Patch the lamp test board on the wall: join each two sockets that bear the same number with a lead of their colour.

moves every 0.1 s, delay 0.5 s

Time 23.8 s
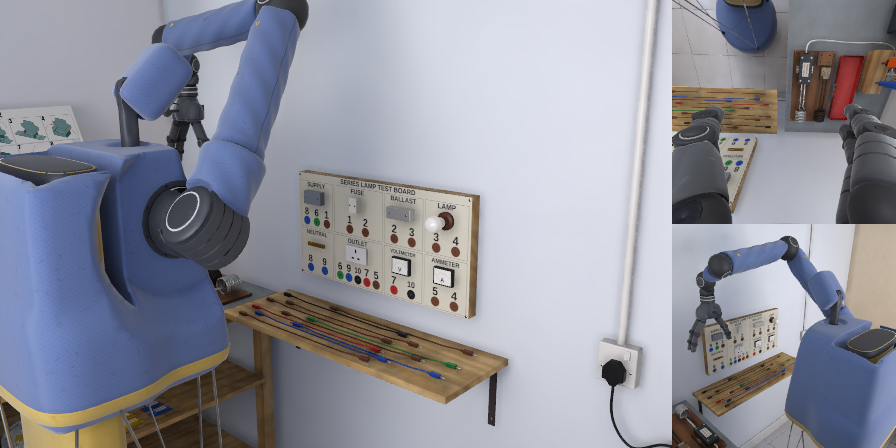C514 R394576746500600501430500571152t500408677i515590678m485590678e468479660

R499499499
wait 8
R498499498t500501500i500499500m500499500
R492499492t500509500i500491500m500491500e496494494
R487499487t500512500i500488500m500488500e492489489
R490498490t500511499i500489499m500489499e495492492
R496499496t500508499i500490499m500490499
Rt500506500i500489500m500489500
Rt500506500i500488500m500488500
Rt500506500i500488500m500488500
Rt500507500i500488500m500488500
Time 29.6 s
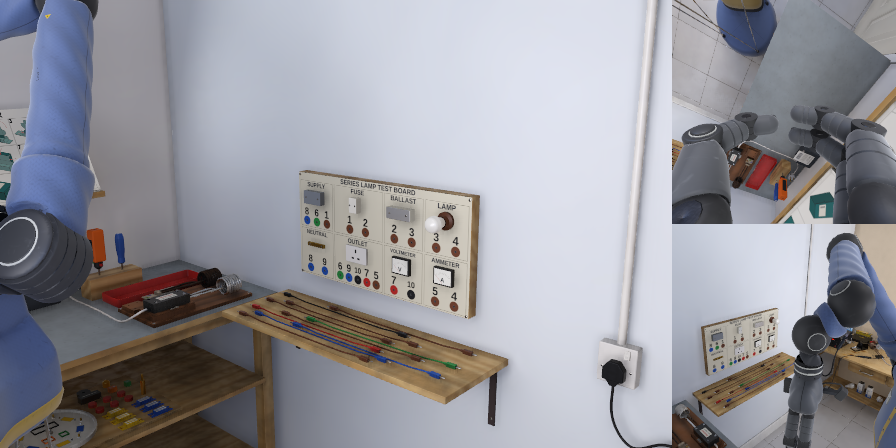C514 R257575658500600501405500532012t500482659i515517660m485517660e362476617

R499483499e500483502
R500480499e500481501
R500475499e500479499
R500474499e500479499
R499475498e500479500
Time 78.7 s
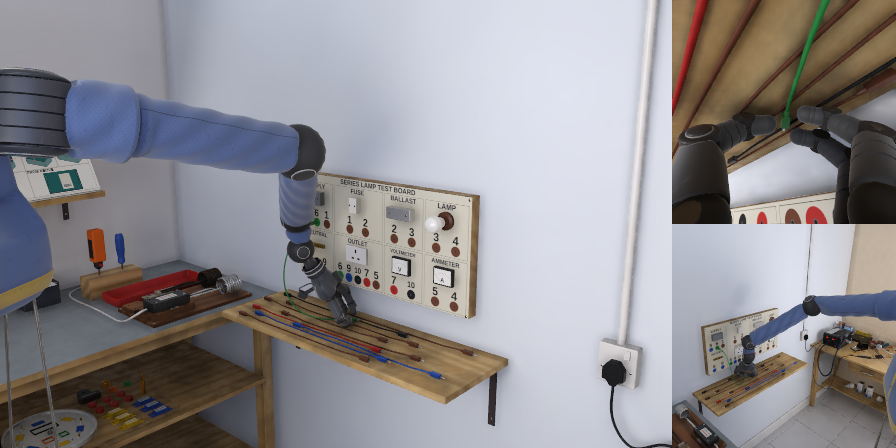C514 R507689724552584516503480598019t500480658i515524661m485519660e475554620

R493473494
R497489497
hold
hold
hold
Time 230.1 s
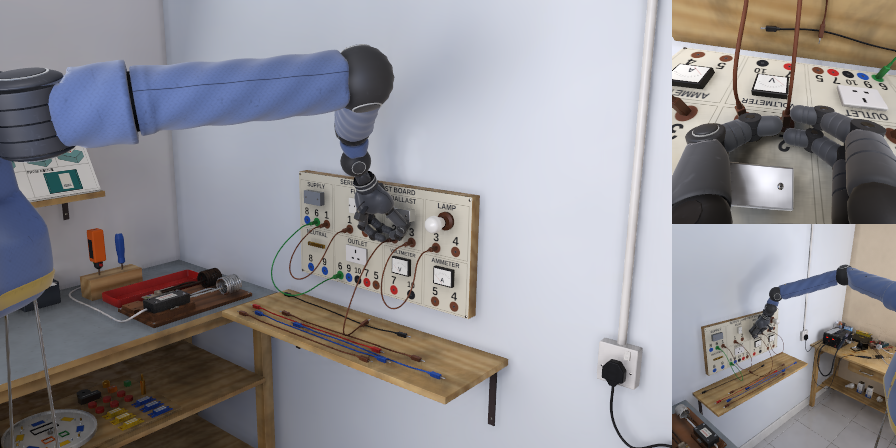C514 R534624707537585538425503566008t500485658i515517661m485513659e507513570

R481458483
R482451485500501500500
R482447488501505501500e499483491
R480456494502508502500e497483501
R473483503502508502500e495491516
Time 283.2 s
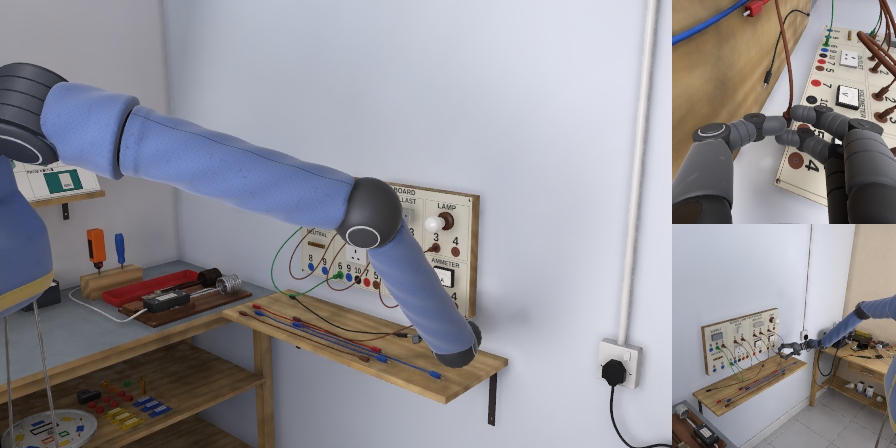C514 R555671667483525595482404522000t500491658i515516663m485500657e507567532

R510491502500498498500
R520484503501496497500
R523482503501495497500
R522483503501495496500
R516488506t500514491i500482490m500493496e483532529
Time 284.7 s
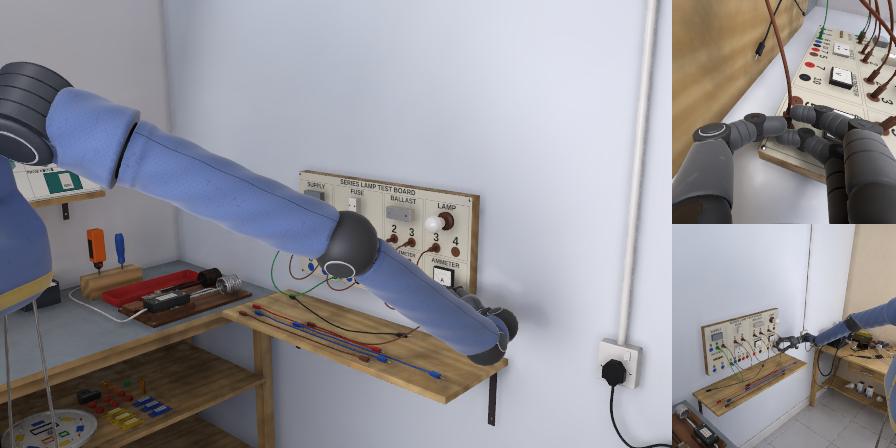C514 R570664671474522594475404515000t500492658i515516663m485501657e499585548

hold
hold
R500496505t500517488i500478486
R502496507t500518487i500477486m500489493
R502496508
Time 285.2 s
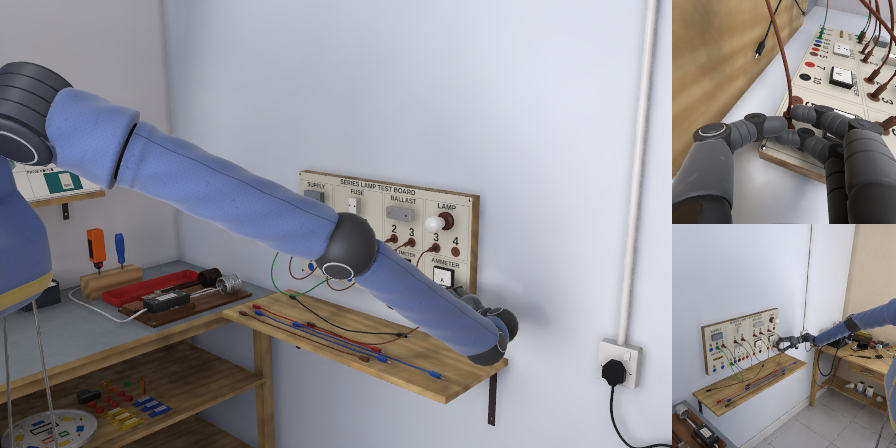C514 R570664671474522594475404515000t500492657i515517663m485500657e498586549

R500496508
hold
hold
hold
R498497503t500515489i500478487m500492494
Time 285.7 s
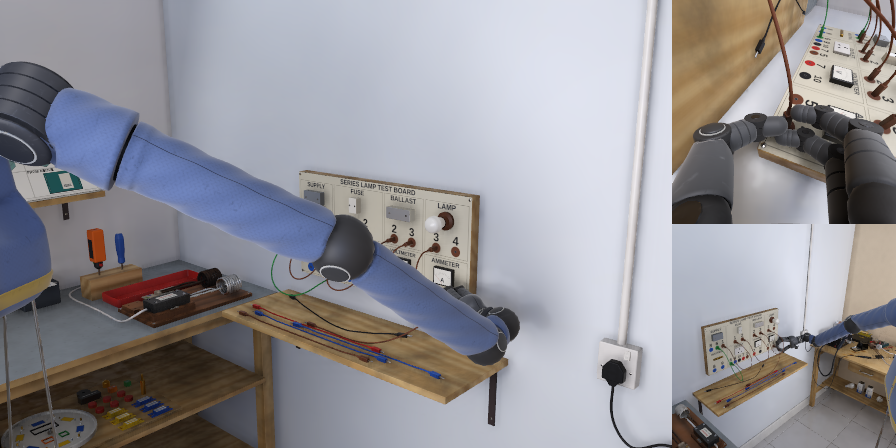C514 R571664671474522594474405515000t500493657i515517663m485500657e497588550

R497497501500502501500t500505496i500487492m500502499
R496497501499506505500t500492501i500497496m500514503
R494498500499511509500t500488503i500501497m500517504e512479482
R493498499499513511500t500487503i500501498e513476479
R493498499499513511500t500493501e510478480
R493498498498513511500t500498500e508482483
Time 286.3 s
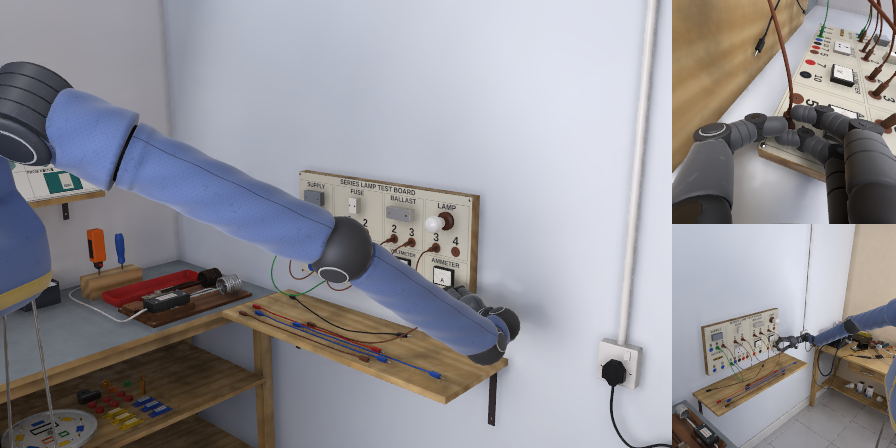C514 R571664672474522594475404515000t500493657i515517663m485500656e496588551

R494498498498513511500
R495498499499513511500
R495498500499513511500
R496499500499513511500
R497498501499512510500
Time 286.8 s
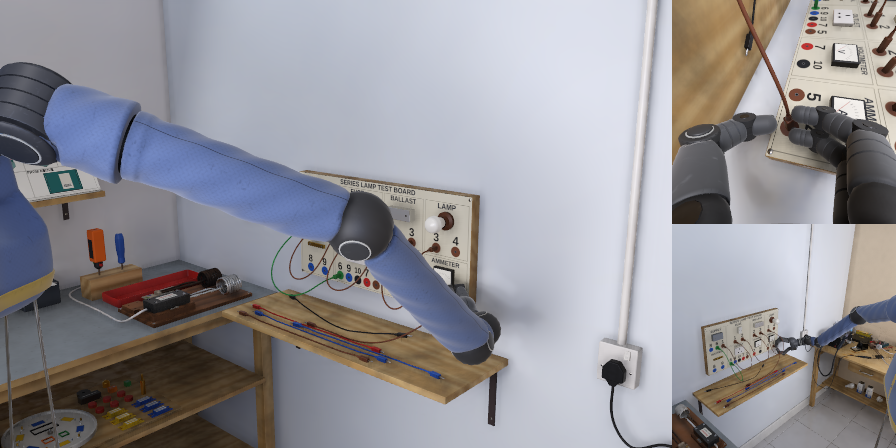C514 R570665672491520598496402520015t500480659i515518660m485517660e504575540

R497498501499507506500
hold
hold
R498499500500500500500t500505500i500496500
R498499500500500501500t500506500i500495500
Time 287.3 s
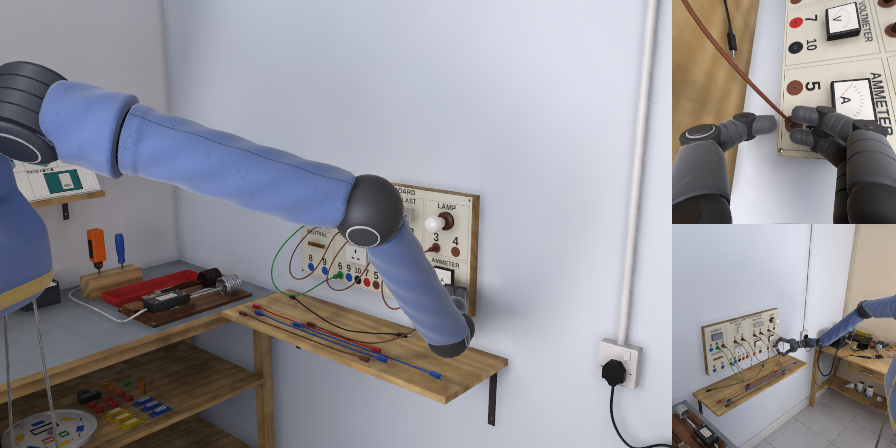C514 R569665672510522597522404519015t500480659i515518660m485518660e508566530

hold
R499499500499500500500t500504500i500495500m500499500
Rt500503500i500495500
Rt500503500i500501500
Rt500503500i500501500
Rt500504500
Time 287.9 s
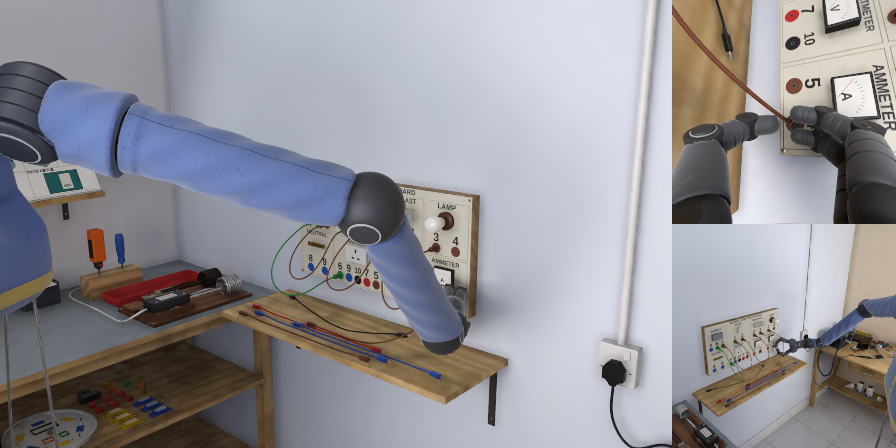C514 R568666672514523596527406519011t500484659i515515660m485519660e508564528

Rt500504500m500499500
Rt500504500
R500497503t500499500
R501496505t500502498i500497499m500496499
R503495507
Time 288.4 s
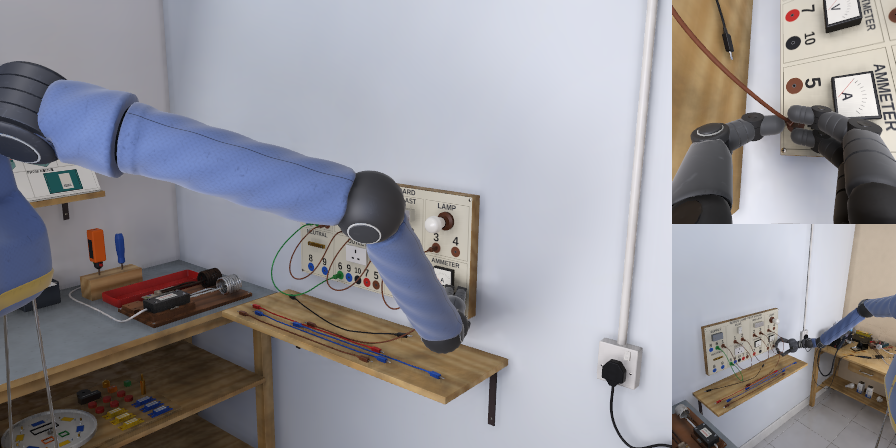C514 R568666672514524596527406520004t500490659i515513660m485520660e508564528

R504494509i500497499
R505494510
R507494512
hold
R507495510
hold
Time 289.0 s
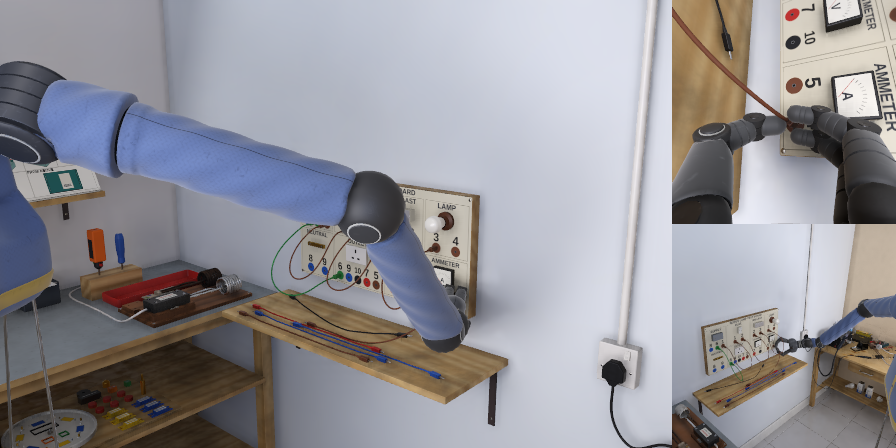C514 R569666672513524596527406520002t500491658i515512660m485519660e508564528

hold
R502497505t500503500i500500501
R498498500t500498501i500503501m500500501e500503504
R497499498t500493501i500506501m500501501e500503504
R496500498t500491502
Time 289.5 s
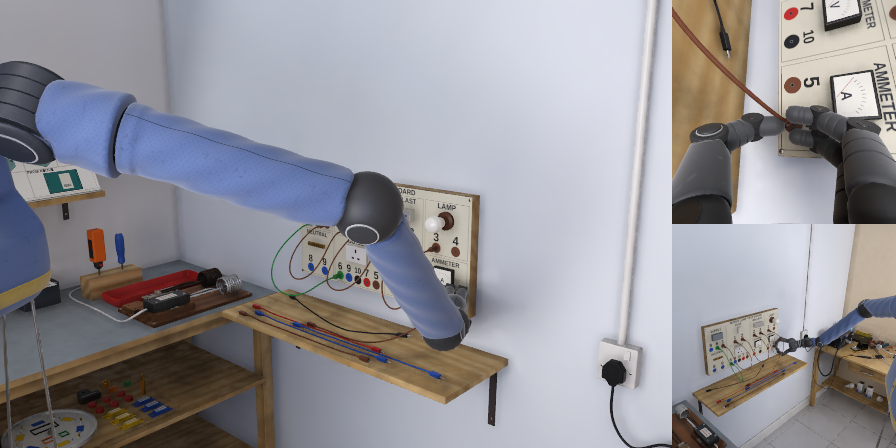C514 R569665673513524596527406520002t500489657i515511658m485517659e508565529

Rt500493501i500506502
Ri500505502
Ri500504501
Ri500501500m500498500
hold
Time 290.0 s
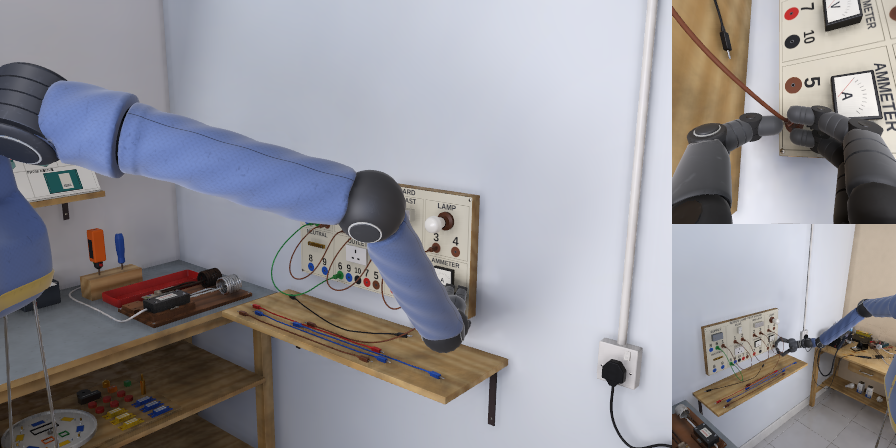C514 R569666672514524596527406520008t500485658i515514659m485519659e508564529

Ri500499499
Rt500504500i500495500m500499500
R497499498501500499500t500505500i500495500
Ri500495500
R497498498t500503500i500495500
Rt500503500i500500499m500499499
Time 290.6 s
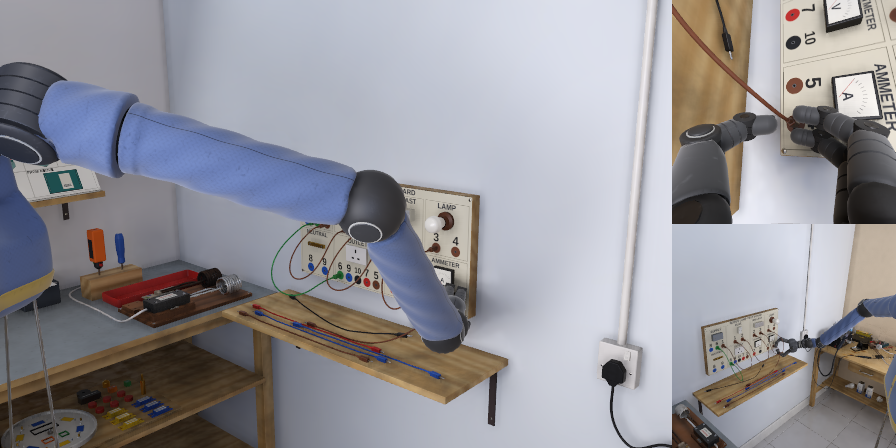C514 R569666672514524596527406520016t500480659i515519660m485519660e508564528

Rt500503500
R499498500t500503500i500501499
Rt500503500
Rt500503500
Rt500503500
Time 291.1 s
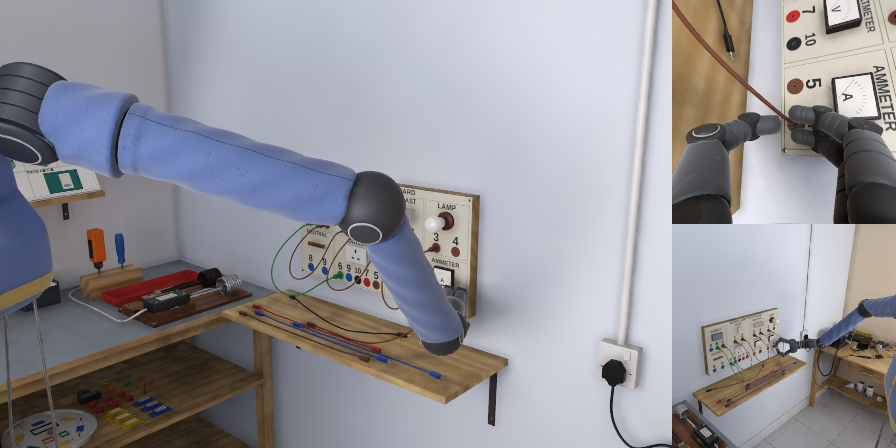C514 R568666671514523596527406519009t500486659i515514661m485520661e508564528

Rt500500499i500498499m500498499
R500496502t500500498
R502495504i500497499m500497499
R503495506
R503495506t500501500m500498500
R504495507
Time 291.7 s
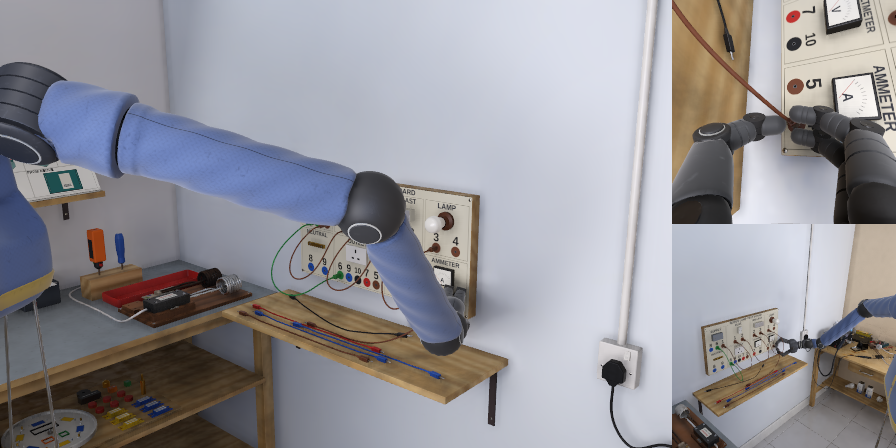C514 R568666671514523596527406519004t500491659i515515660m485520660e508564528

R505495508
R505496508
R505497507
hold
R505497507
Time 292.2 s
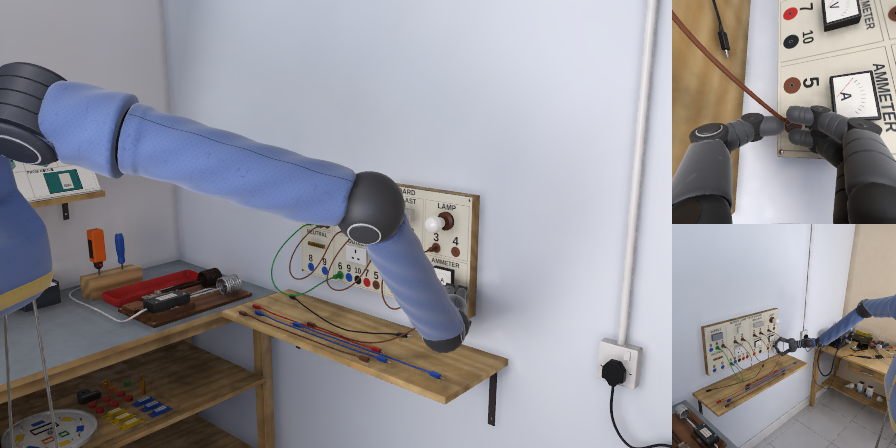C514 R569665673514523596527406519002t500489657i515512658m485516659e508564529

hold
hold
R501498503t500502500i500500501
R498498499t500499500i500499500m500501500
R498497497t500498500i500501500m500501500
R499496496t500497500i500503500m500503500
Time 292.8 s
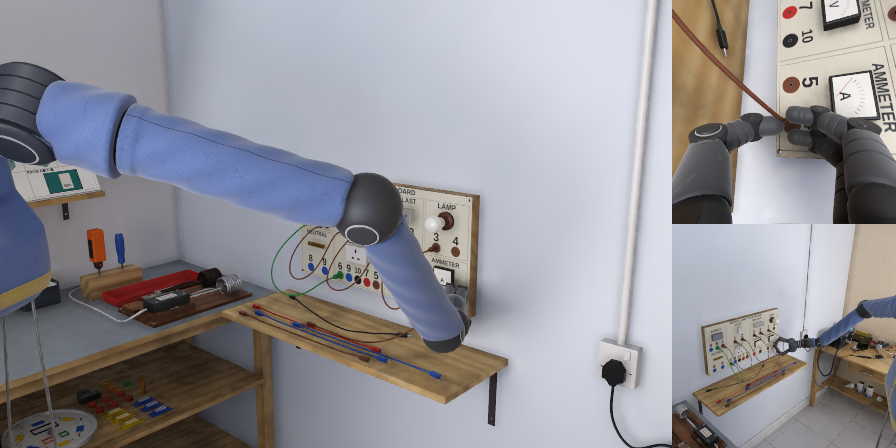C514 R570665673514523596526405518002t500489657i515511657m485515658e508565530

R499494491t500496500i500504500m500504500
R501492485m500502500
R504489478t500496501i500502500m500499500
R502488475500499499500t500496501i500503501e502493491
R493487472498495495500t500496501i500503502m500500501
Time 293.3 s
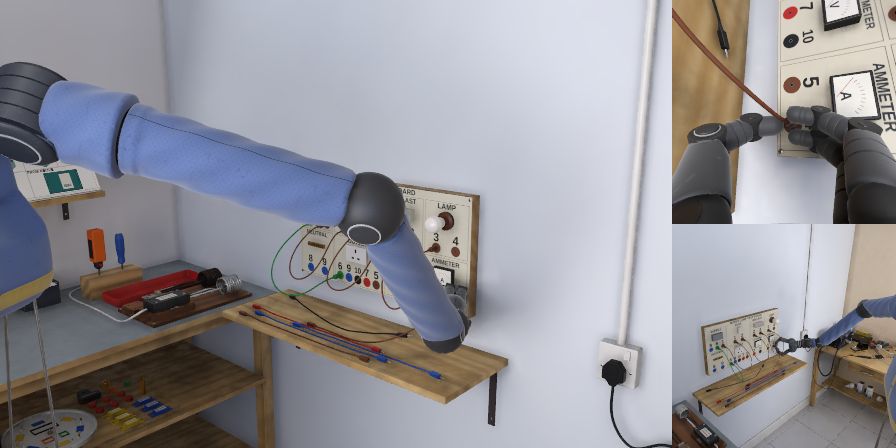C514 R569665673514523596526405519004t500488657i515512658m485516659e508565529

R481485471496491491500
R469483471494489489500t500498501m500501501
R459481475494489488500i500501501
R452482480494488488500
R449483485494488488500
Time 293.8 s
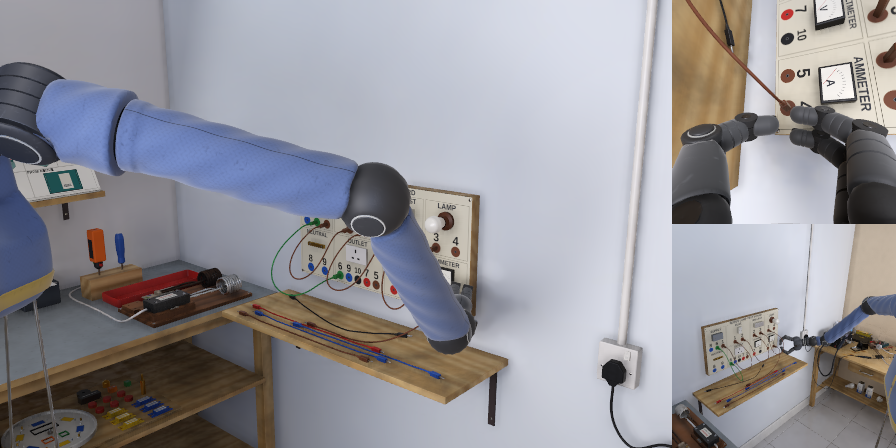C514 R571662664514523596526405519012t500482658i515516658m485518659e509559522

R448484491494488489500
R447486495494488489500
R446487500494487488500
R445489503494487488500
R446491508494488489500
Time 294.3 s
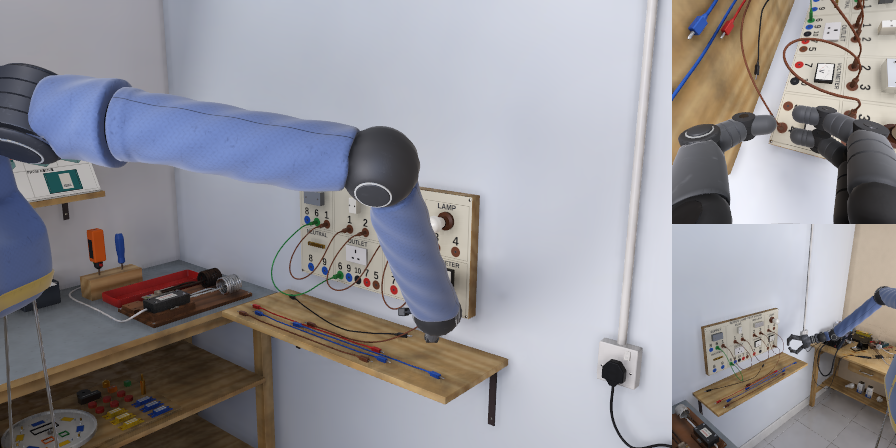C514 R553654650503531595502405531017t500479659i515519660m485519660e510543504

R447493512494488489500
R449496517494488488500
R451498521494488488500
R453501526494489489500
R455504530494489489500e507509531
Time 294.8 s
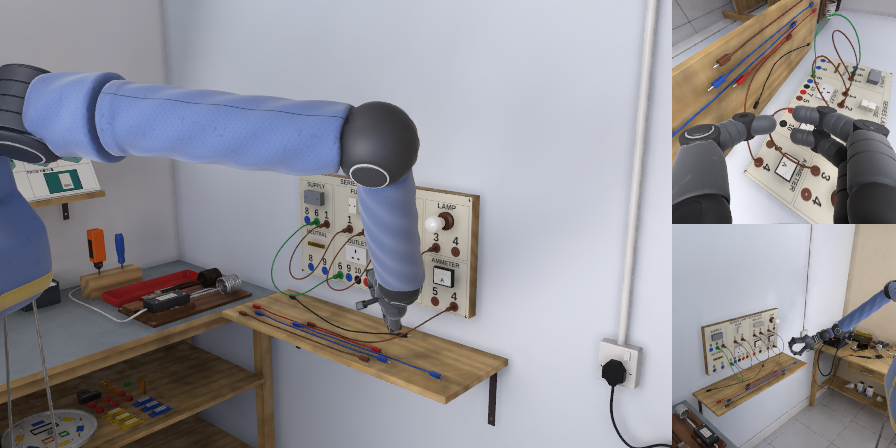C514 R522648647491543590470413539017t500479659i515519660m485519660e509534492

R460506535494489489500e507511539
R461509540494488487500e507514547
R467513542494489488500e506513553
R473514543493489488500e504512555
R478515545493489488500e501514559
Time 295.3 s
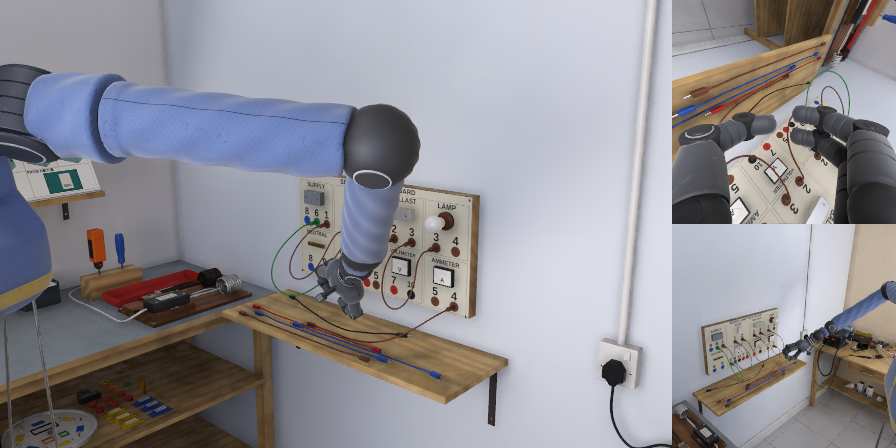C514 R497648657485554583446425539017t500479659i515519660m485519660e510535497

R482518545494490488500e498513561
R487520545494490488500e495512563
R491521544494490488500e492511563
R495520539494490488500e490508558
R499517532494490488500e489504552
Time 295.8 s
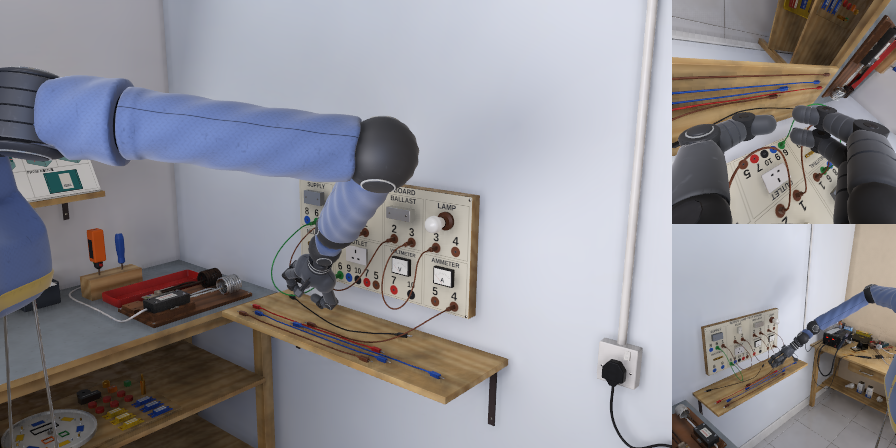C514 R479655679482567572424444532017t500479659i515519660m485519660e513541522

R501514522494490488500
R502509514495490489500
R501504507497494493500
hold
hold
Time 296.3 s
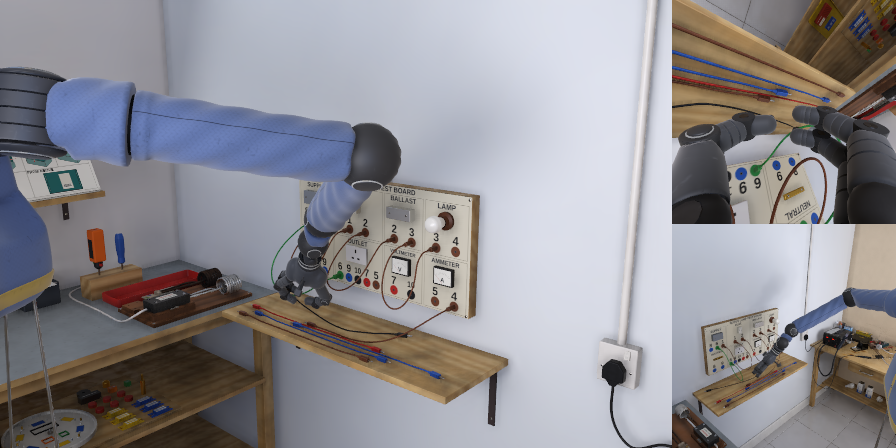C514 R473668705485579560407468518017t500479659i515519660m485519660e509547556

hold
R499498499
hold
hold
R499499500
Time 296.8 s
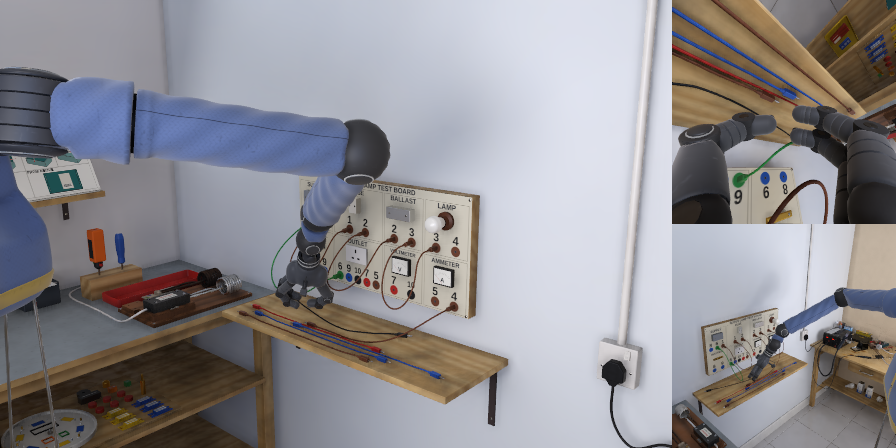C514 R474672710489584554402482509017t500479659i515519660m485519660e506547570

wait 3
R505511504499496501500
R512524510499493503500
R515529513499492505500
R514527511499492504500
R509520507499495502500
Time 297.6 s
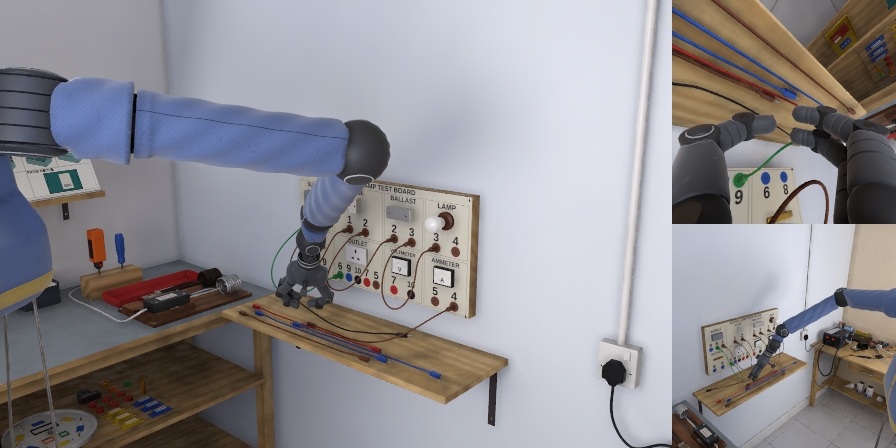C514 R474672711489584554402482509017t500479659i515519660m485519660e505547570

R504514503e492509513
R501507501e495506509
R500503500e497505505
R499501499e498505503
Re497504503
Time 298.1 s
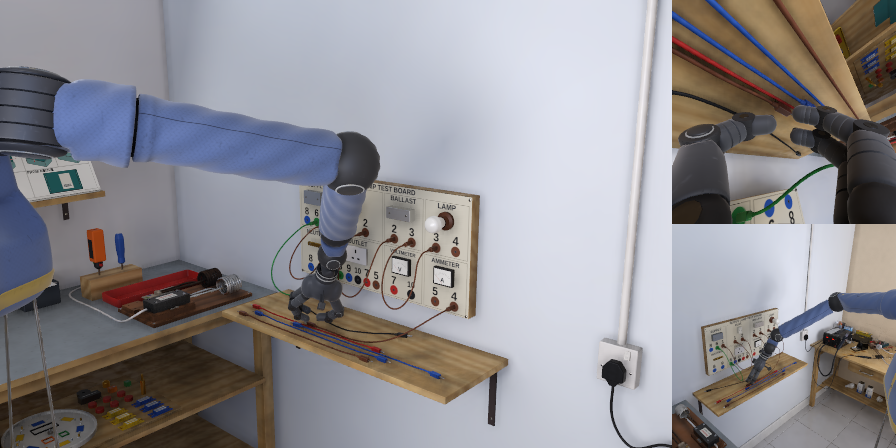C514 R481686716477584549403476497017t500479659i515519660m485519660e501554578

hold
hold
R498499500
R498498500
hold
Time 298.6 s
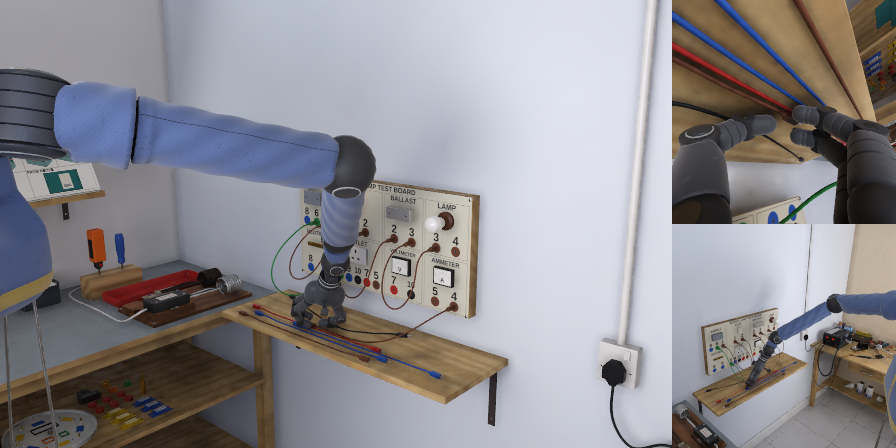C514 R481689717477584549403476497017t500479659i515519660m485519660e500556581

R498498501
R498499501
R498501500i500501500
hold
R498501499t500499501
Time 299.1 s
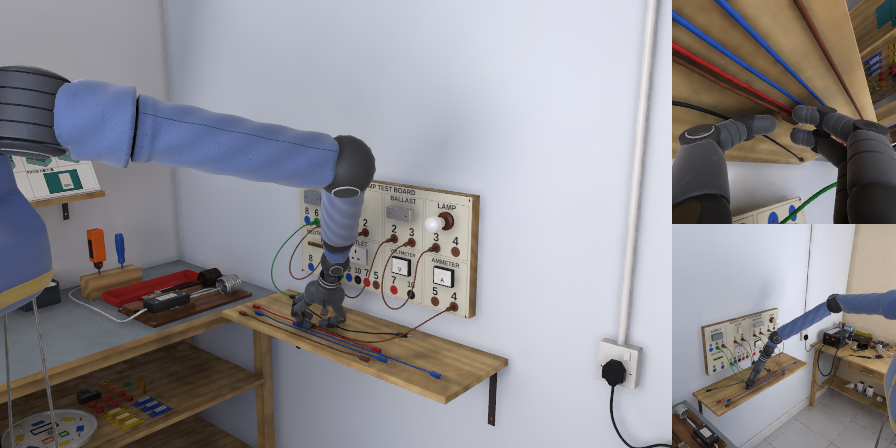C514 R482689717477584549403476497017t500480658i515519660m485519660e499556581

hold
hold
Rt500505500i500495500m500496500
hold
Ri500495500m500495500
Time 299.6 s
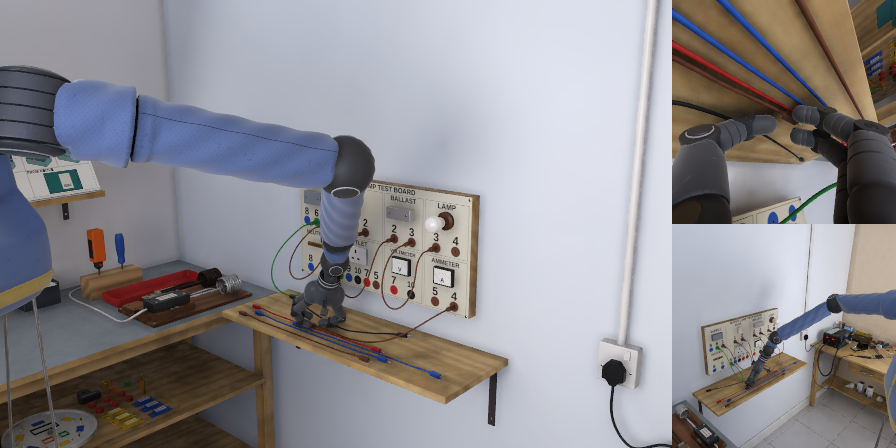C514 R481689717478584549403476497017t500480658i515519660m485519660e499556582

Rt500503500i500495500m500495500
Rt500503500i500495500m500495500
Rt500503500i500495500m500495500
Rt500498500i500500501m500495500
Rm500495500
Rm500495500
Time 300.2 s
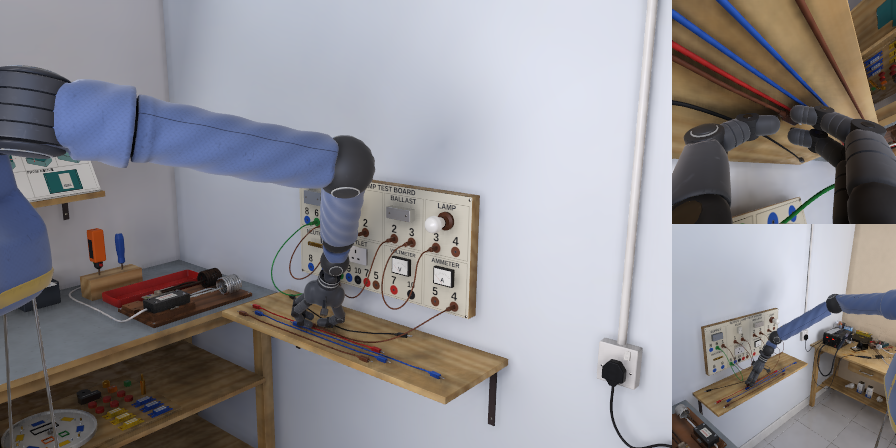C514 R481690717478584549403476497009t500484658i515516660m485515660e499556582

Ri500499500m500495500
Rt500504499i500497499m500499499
Rt500509496i500493497m500497497
Rt500513493i500489495m500493495
Rt500512493i500488495m500493495
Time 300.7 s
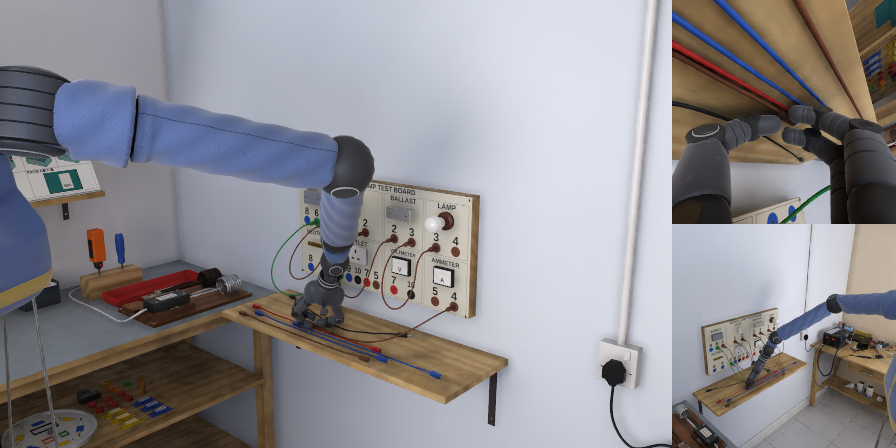C514 R481690717477584549403475497004t500485659i515515660m485508660e499556582

Rm500494497
hold
R498498499i500487494
R498493498t500511493m500495497
R495484496
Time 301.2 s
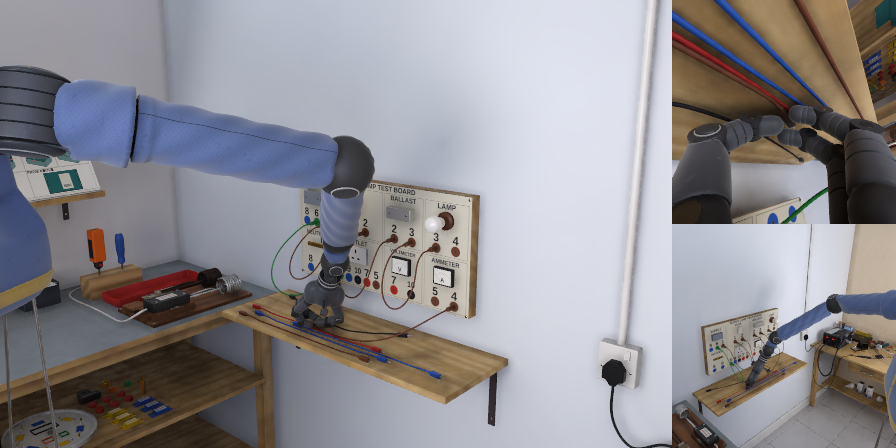C514 R481690717477584549403475497000t500488657i515515659m485502657e499556582

R492475493t500508495i500489495m500497499
R492477492t500505498i500492497m500500501
Rt500505497
Rt500505497
Ri500492497m500499499
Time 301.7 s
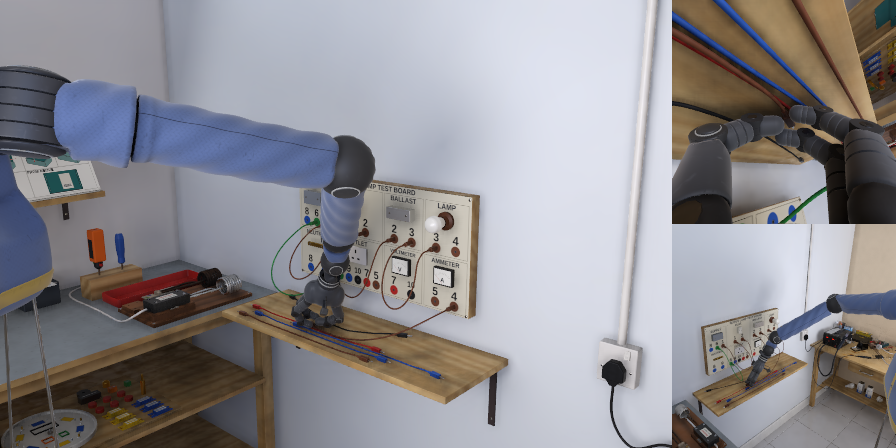C514 R481689717477584549403475497000t500489658i515515660m485500657e500555581

hold
Rt500506497
R499497499
R499496499
hold
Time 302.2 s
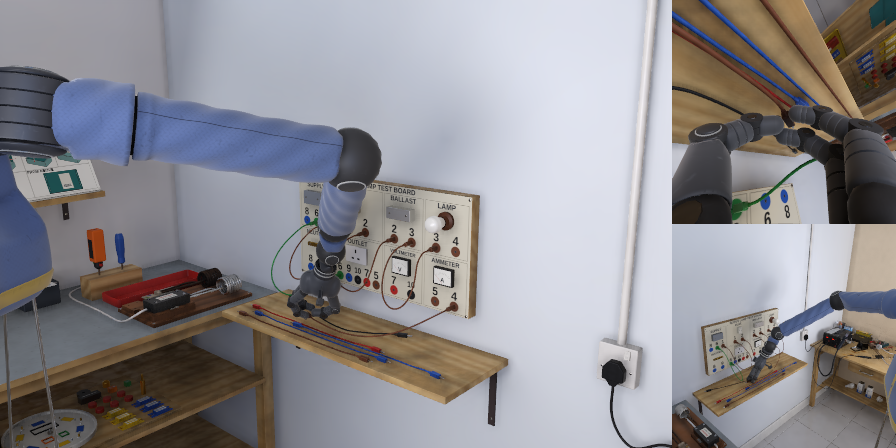C514 R479682715477584549403476497000t500488658i515515661m485501658e502552577

hold
hold
R493490493t500508495i500490495m500497498
R487480486501501501500e507491487
R483475475501504504500e511490472
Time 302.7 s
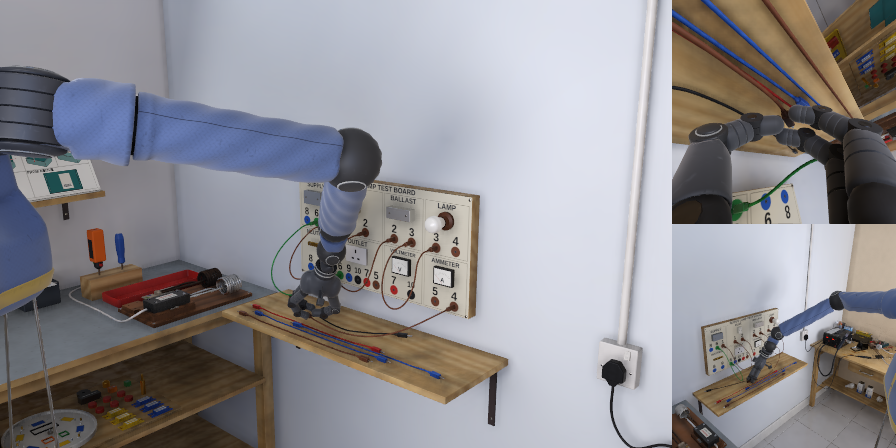C514 R479681715477584549403476497000t500488659i515514661m485501658e502552577

R481475464502508508500m500497498e513496459
R488474457503510510500t500509494i500489495m500496498e514495447
R498474453502510510500t500511493i500488494m500495497e512494444
R511473456502509510500t500513492i500486493m500494496e510490442
R521472460503509511500t500514490i500484491m500493495e507489444
